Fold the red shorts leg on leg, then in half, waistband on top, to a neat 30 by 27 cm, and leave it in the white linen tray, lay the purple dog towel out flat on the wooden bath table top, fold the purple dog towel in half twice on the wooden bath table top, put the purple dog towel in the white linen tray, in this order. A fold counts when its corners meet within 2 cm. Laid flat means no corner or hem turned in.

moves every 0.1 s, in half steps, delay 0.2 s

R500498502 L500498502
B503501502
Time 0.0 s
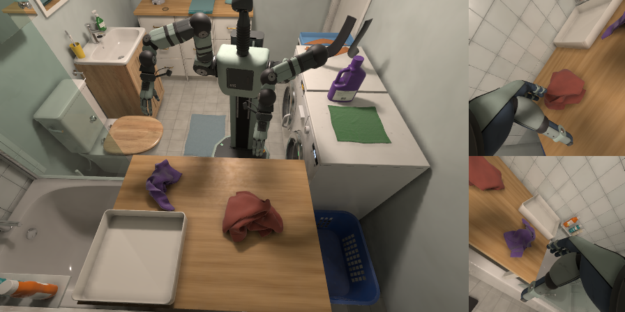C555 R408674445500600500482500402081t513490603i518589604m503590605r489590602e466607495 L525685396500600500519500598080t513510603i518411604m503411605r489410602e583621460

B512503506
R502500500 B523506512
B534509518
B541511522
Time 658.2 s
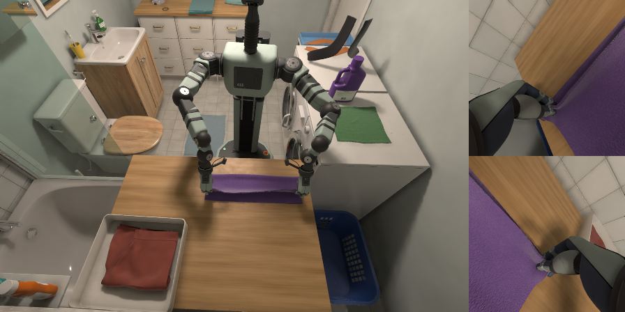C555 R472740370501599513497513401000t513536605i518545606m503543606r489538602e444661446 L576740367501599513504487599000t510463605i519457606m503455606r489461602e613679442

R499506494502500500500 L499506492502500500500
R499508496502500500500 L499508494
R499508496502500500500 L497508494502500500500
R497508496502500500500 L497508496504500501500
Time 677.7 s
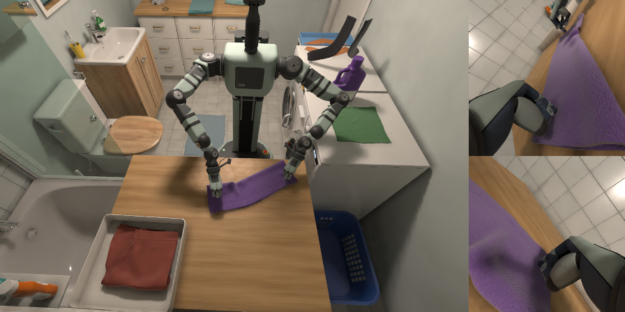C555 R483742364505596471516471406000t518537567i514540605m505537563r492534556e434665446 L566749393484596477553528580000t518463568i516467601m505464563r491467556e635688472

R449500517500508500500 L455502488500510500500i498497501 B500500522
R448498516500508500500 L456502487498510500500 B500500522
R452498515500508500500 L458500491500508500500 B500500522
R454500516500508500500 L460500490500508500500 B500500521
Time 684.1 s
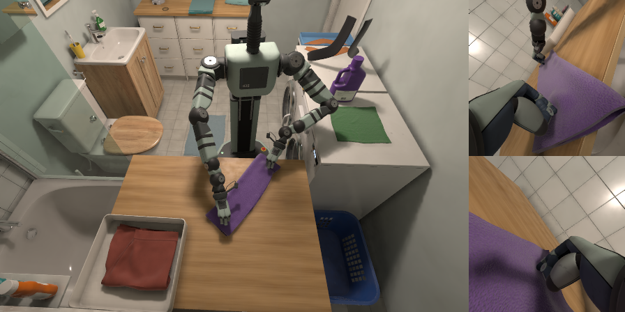C555 R494747333509592462520461410000t518537567i516530600m505537563r492534556e462679432 L544748410484595473548531582000t518463568i516468601m505464563r491467556e628702477

R515506493i500502501 L476502516i500500501
R515506495 L477502514i500501500
R516506498i499503501 L475502514500498500500
R516506500500498500500i500501501 L474504516
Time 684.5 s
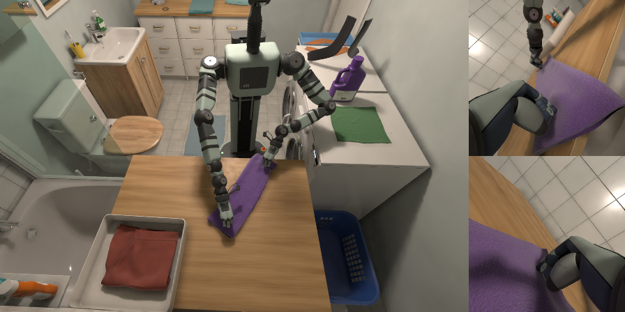C555 R496747330509592461520460411000t518537567i517529599m505537563r492534556e467681432 L540748412484595472547532582000t518463568i516467601m505464563r491467556e626704477

R516506502498498500500i499504503 L474504516
R516506502i499505503 L476502516498500500500
R516506504i499503501 L476502516
R516506506i500502500 L477504514500498500500i499499500e482518500
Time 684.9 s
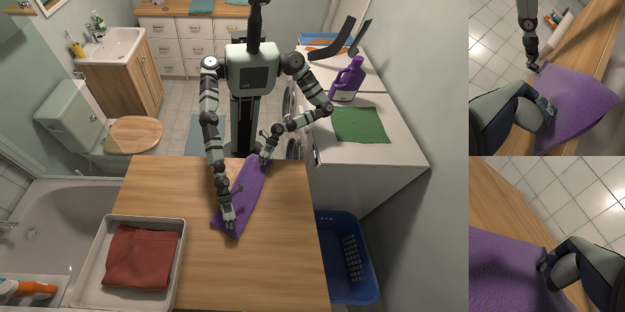C555 R500747329510591460521459411000t518537567i516531601m505537563r492534556e473685433 L535748415484595472547533582000t518463568i516468600m505464563r491467556e623707476

R518506506500498500500i499503501 L475504514e480520500
R517506508 L474502516
R517506510502498500500 L476502516
R517506508 L477504514
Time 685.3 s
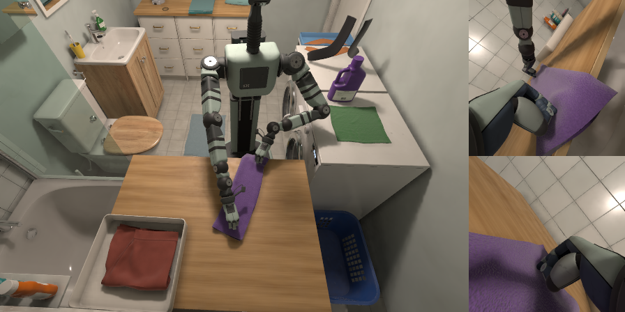C555 R503747328510591460522458412000t518537567i516533601m505537563r492534556e477686433 L529748418484594471546533583000t518463568i516468600m505464563r491467556e619710476

R519506508 L475504514498498502500i500501500
R519506512500498500500i500501500 L475502514i500502500
R519506514i500500501 L475502514
R517506514i500499500 L475504514i500502499e478514498
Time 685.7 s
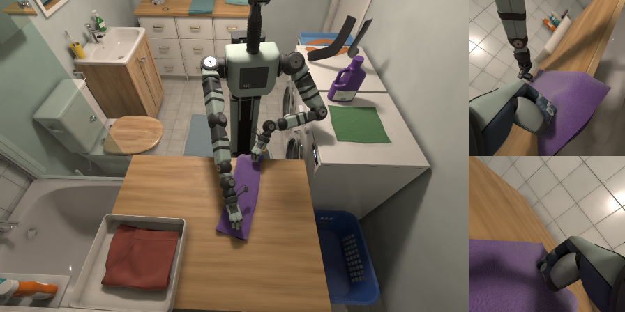C555 R507747329510591460522459412000t518537567i516535602m505537563r492534556e481688434 L525748420483594470545534583000t518463568i516467601m505464563r491467556e615712474

R517504514502498500500i500498499 L479504514
R517506514i500499499 L483504512500498500500
R513506513 L487504511i499500500
R509506513 L489504507i500499500
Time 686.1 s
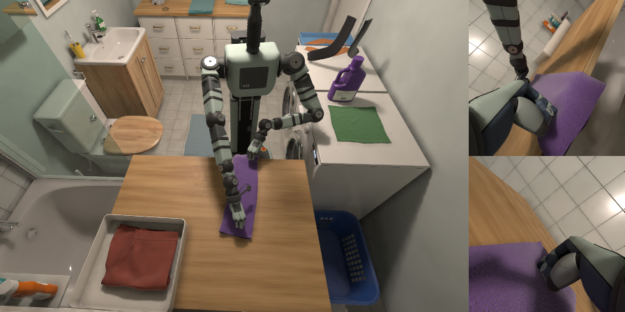C555 R510747330510591460523459412000t518537567i516535602m505537563r492534556e479685433 L520748423484594470544534583000t518463568i516468600m505464563r491467556e612714473

L491504505
Ri500498499
L500502502i499499501
Ri500497499
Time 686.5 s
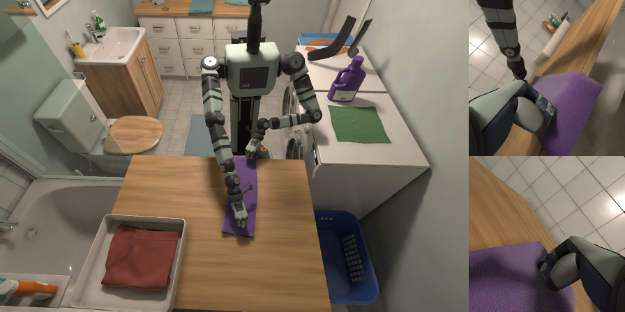C555 R512747331511591460523459412000t518537567i515535602m505537563r492534556e478684433 L518748424484594470544534583000t518463568i516468600m505464563r491467556e610715473

hold
Ri501497498
hold
R501504506 L500502500
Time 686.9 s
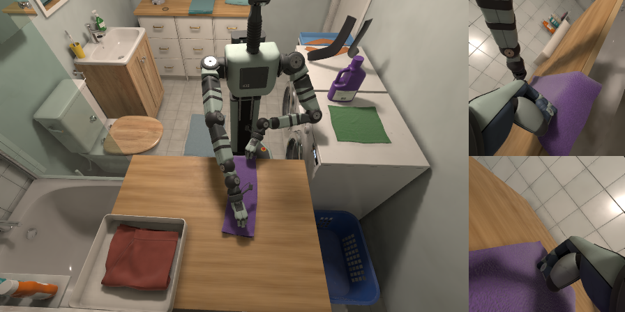C555 R512747331511591460523459412000t518537567i516534602m505537563r492534556e478684433 L518748424484594470544534583000t518463568i516468601m505464563r491467556e610715473

R501500508 L500496500498500500500i499498501
R499494508500498500500i500497499 L500490502
R497484508i500496499 L502482502498500502500
R495476508 L502476504496502502500i499498501
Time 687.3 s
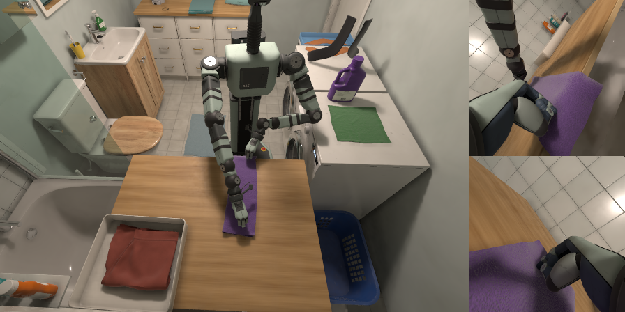C555 R512746331511591460524459412000t518537567i517533601m505537563r492534556e477683432 L518747424484594470544534583000t518463568i516468601m505464563r491467556e610714472

R493470509i500499500 L503476508494502501500i499495502e506496501
R493470511i499504502e470480495 L503482512492502503500i499494503
R489472513i499505502 L506488517491502505500
R485476515 L512490519489502507500
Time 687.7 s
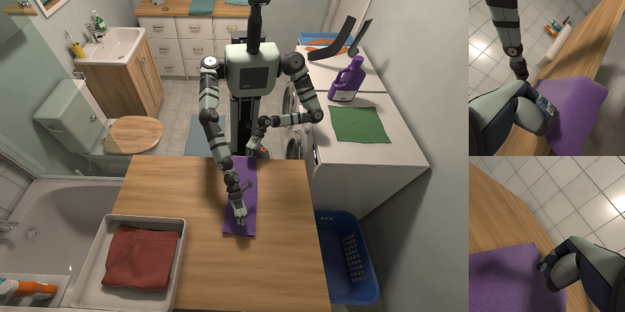C555 R511741332511591460524459412000t518537567i516533602m505537563r492534556e470677431 L519743425482592466544539581000t518463568i515463603m505464563r491467556e612713472

R482478518502498500500i499503501 L518496524489502507500i500499500
R480478520i499504502 L519498528489500507500
R478482518502498500500 L521498530489500505500
R480488518 L519498528490500503500
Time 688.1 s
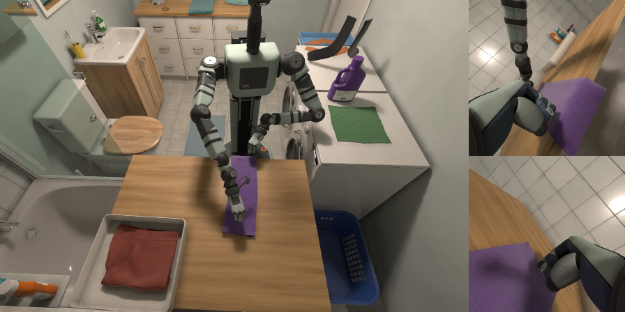C555 R507736335511591461524459412000t518537567i515538604m505537563r492534556e461671430 L522741429477588459543547577000t518463567i515461604m505464563r491467556e615714475

R485490515502498502500 L516498522494500503500i500499501
R489494511 L511500515496500504500
R495496506 L505500509
Li499499500
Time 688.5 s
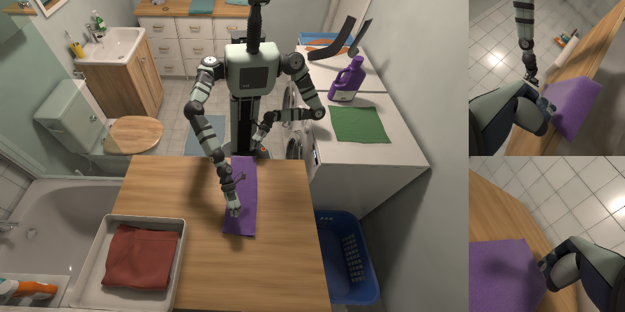C555 R504734338511592462526461412000t518537567i514540605m505537563r492534556e456667431 L526741433474585455542552574000t518463568i515461604m505464563r491467556e617715480

hold
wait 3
R502498504 L500500504
hold
L502500504
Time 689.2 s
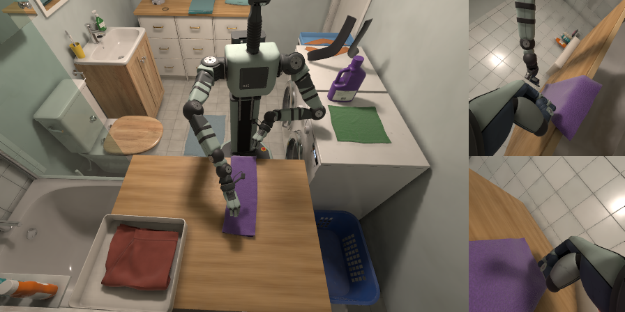C555 R504734338511592462526461412000t518537567i514540605m505537563r492534556e456667431 L526741434474585454542552574000t518463568i515460604m505464563r491467556e617715481

hold
hold
R500498504
R495498514
R487498527 L500500504
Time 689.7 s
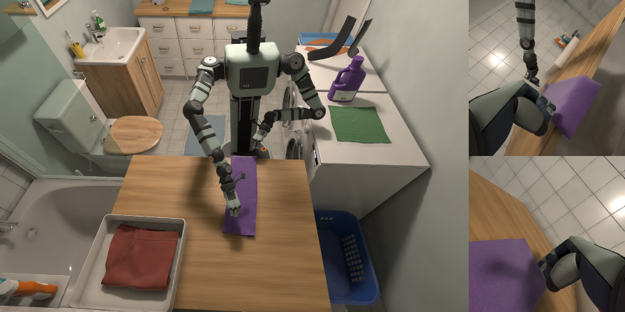C555 R504734338511592462526461412000t518537567i514540605m505537563r492534556e456667431 L526741434474585455542552574000t518463568i515460604m505464563r491467556e618715481

R482496542498498498500 L499500506498502500500
R474494556498496498500 L501500506
R471494568498494498500 L501498506498500502500
R471496575496494500500 L501500508
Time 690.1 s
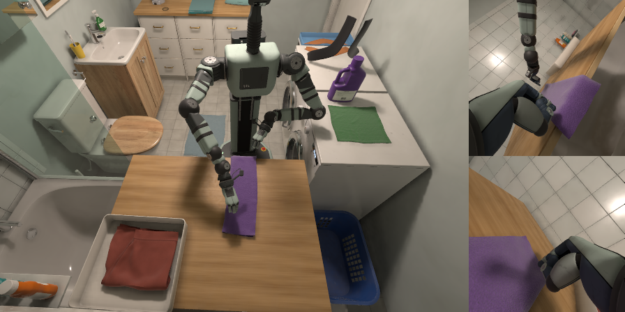C555 R501734345512592462526460412000t518537567i514540605m505537563r492534556e446664434 L526742434474585454542553574000t518463568i515460604m505464563r491467556e618715481

R474498578496496500500e437494532 L501500508498500502500
R476496578496496498500 L503500506
R478498576498496498500 L503502506498500500500
R480498576498494500500 L503500508498500502500
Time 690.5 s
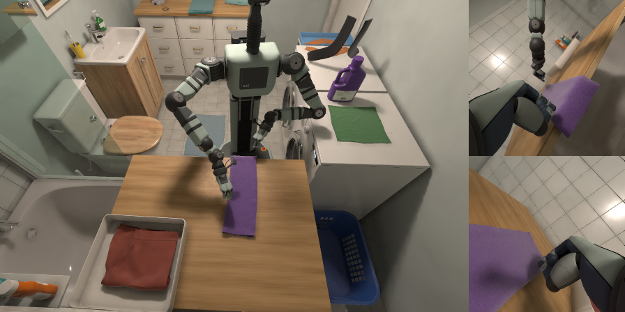C555 R494733361514590460529457414000t518537567i514540605m505537563r492534556e432661441 L527742435473584453542554573000t518463568i515460604m505464563r491467556e619715483

R484498577496494500500 L503500508498500502500
R489498575496496498500 L503500506
R491498575498496498500e460512536 L503500506498502502500
R493498576498494498500 L503500506496502502500
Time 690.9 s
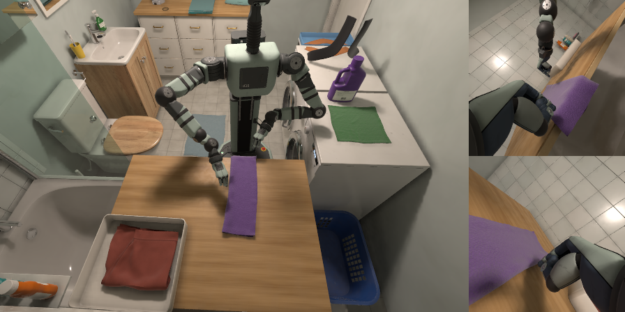C555 R490733378516589458532455417000t518537567i514540605m505537563r492534556e422661448 L527742436472583452541556572000t518463568i515460604m505464563r491467556e619716484

R495500576496494500500 L503500506
R499500576496496500500 L503502506498500502500
R503500577496496498500 L503502506498500502500
R507502577494496495500 L503500506
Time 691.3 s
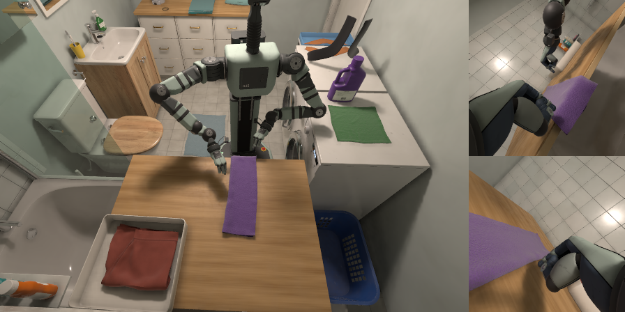C555 R488733394518588456535453419000t518537567i514540605m505537563r492534556e414664456 L528742437471582451542557571000t518463568i515460604m505464563r491467556e620716485

R509506575492496495500 L503500506498500502500
R511510575492496497500 L503500506
R513512576492496497500 L503500506498500502500
R515516574490496495500e513576509 L503500506
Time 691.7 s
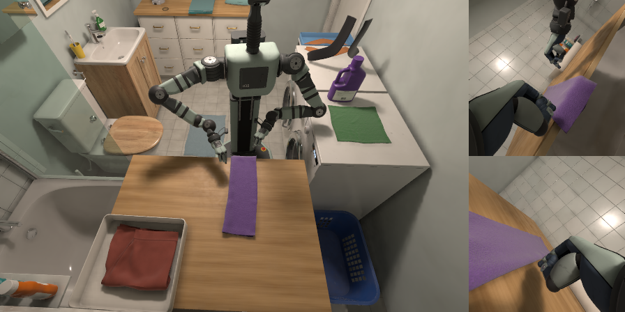C555 R489734410522586453535449422000t518537567i514540605m505537563r492534556e412673460 L528743438470581449541559570000t518463568i515460604m505464563r491467556e620716486

R517518572490498495500e514586519 L503502506498500500500
R519520572490498497500e513588531 L503500508496502502500
R520518566492498497500e512578537 L503500506
R518518558492498497500e510566543 L503500506
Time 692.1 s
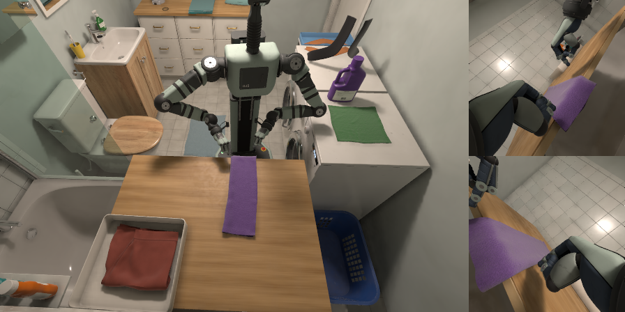C555 R493738426525582449535443426000t518537567i514540605m505537563r492534556e414691465 L529743439469580448541560569000t518463568i515460604m505464563r491467556e621716487

R516514544494498497500e506548541
R513508531e503532532
R506504517498500500500
hold
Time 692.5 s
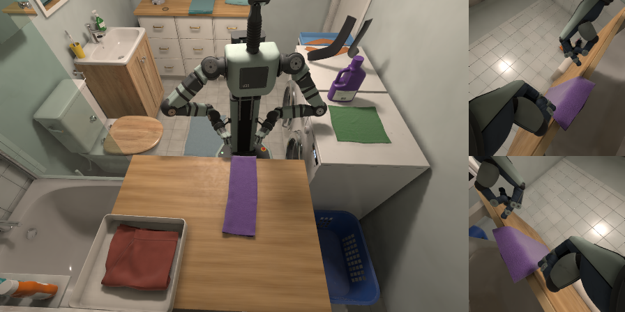C555 R496741438527579445535439429000t518537567i514540605m505537563r492534556e416702473 L529743440469579448541561568000t518463568i515460604m505464563r491467556e622716488

hold
hold
hold
L502500502
hold
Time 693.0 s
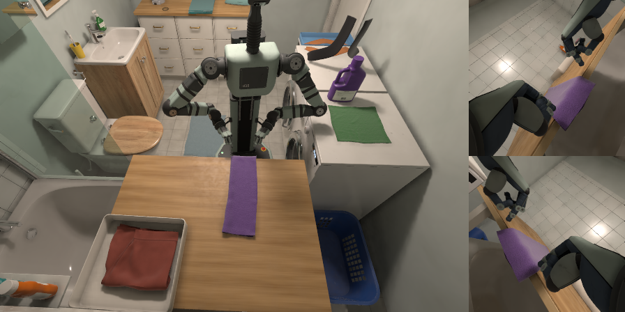C555 R496742439527579445535439429000t518537567i514540605m505537563r492534556e416703474 L529743440469579448541561568000t518463568i515460604m505464563r491467556e622716488

L502500502498500500500
hold
L500498502
hold
Lt500500502i500497501
Lt499501514i499485503m500499509r500501503
Lt497516532i500468504m499489528r500499521
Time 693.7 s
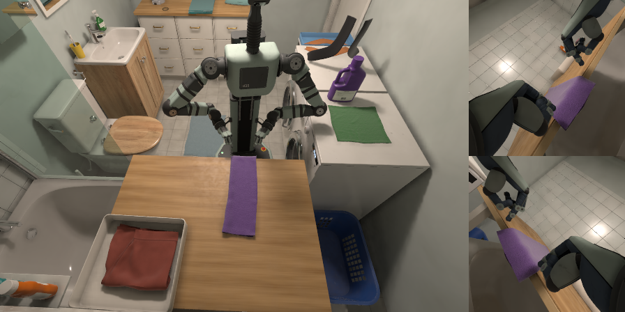C555 R496742439527579445535439429000t518537567i514540605m505537563r492534556e416703474 L529743440469579447541561568000t518463568i514460604m505464563r491467556e622716488

Lt495539534i501463501m498463540r498476542
Lt496543522i504465497m499451532r498454541
Lm500463515r498446524
Lt499517498m500479501r500468506
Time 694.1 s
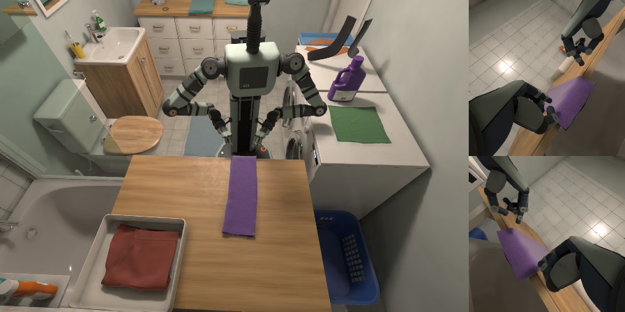C555 R496742439527579445535439429000t518537567i514540605m505537563r492534556e416703474 L529743440469579447541561568020t515476598i514432608m504454591r491466578e622716488

Lm500490499r500485499
Lr500493499
Lt501498501i500497499r500496499
Lt503481501i502490495m500486497r499486495
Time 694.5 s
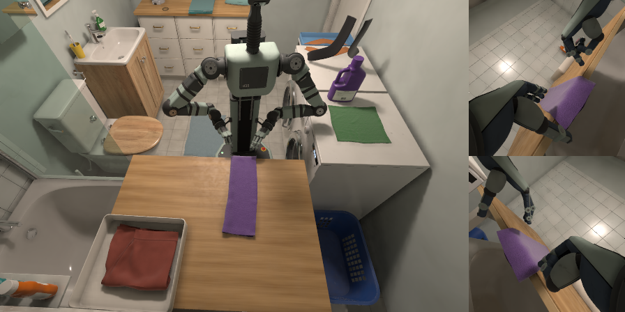C555 R496742439527579445535439429000t518537567i514540605m505537563r492534556e416703474 L529743440469579447541561568080t513510603i518412604m503412605r489415603e622716488

Lt504470502i502492496m500481493r498482492
Lt504461500i502492496m500481493r498482491
Li501492496m500485493r498484490
Lm500490496r498488492
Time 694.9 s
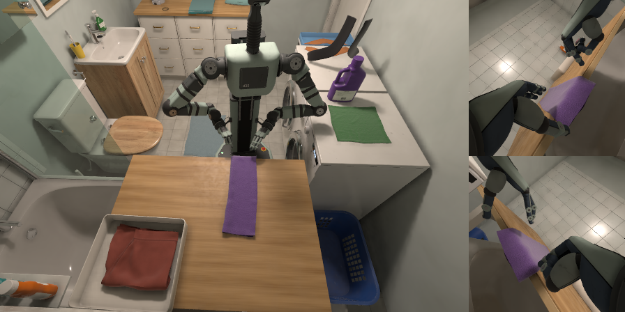C555 R496742439527579445535439429000t518537567i514540605m505537563r492534556e416703474 L529743440469579447541561568075t516489606i519406602m503396601r488398597e622716488

Li501493496m500492496r499492494
Li501493495m500493496
Li501493495m500494496
Li501493495m500495497r500499499
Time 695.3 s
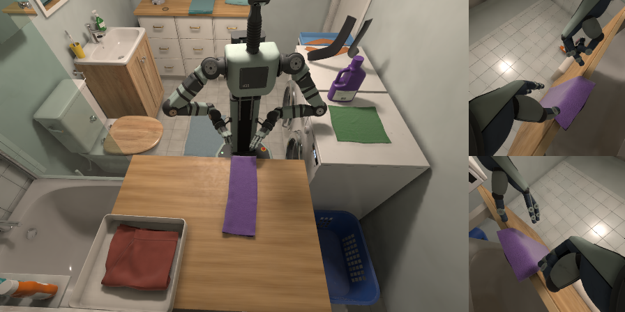C555 R496742439527579445535439429000t518537567i514540605m505537563r492534556e416703474 L529743440469579447541561568064t518467605i520398598m503382595r486384588e622716488

Li501493495
Lt500499499i501493494
Li501494495
Lt500501500i500494494
